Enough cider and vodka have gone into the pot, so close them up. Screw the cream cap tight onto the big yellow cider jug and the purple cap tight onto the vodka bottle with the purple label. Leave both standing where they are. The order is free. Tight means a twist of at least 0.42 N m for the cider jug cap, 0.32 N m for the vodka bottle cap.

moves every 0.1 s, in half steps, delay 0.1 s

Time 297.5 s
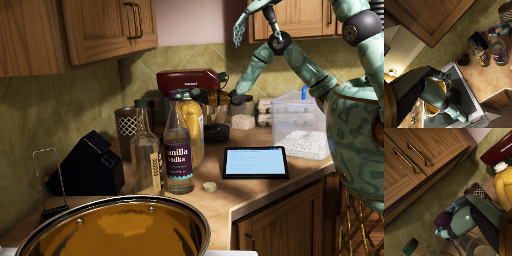C516 R481554540407497464464500593031t513514604i517558606m503558605e565517523 L537513463500600500600500504080t513510603i518411604m503411605e585509433

R503500495500526500500
R503500497500512500500
R502500499
hold
hold
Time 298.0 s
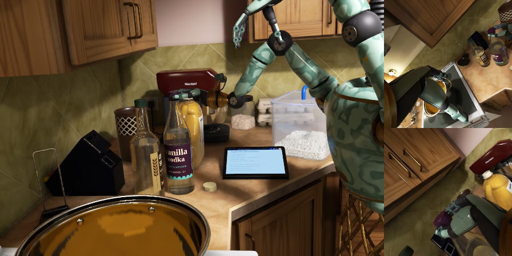C516 R482554539402497479479500598031t513514605i518558606m503558605e563517514 L537513463500600500600500504080t513510603i518411604m503411605e584509434

Lt500501500i500499500
Lt500506498i500493497m500496498
Lt499513493i500490494m500489494
Lt500517489i500483489m500484490
Lt500516488i500484487m500484488
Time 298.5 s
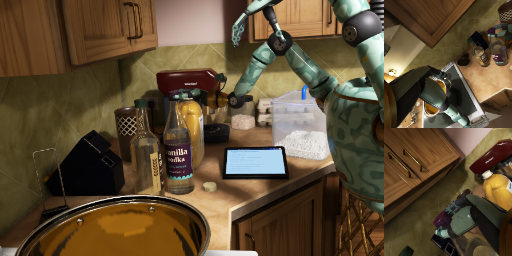C516 R482554539402497479479500598031t513514605i518557606m503558605e563517515 L537513463500600500600500504080t512522598i518403601m503401600e584509434

Li500487489m500489491
Lm500493495
Lm500497498
hold
Rt499516497i500489497m500495499 Lt500500499
Rt501529491i499481493m500491497
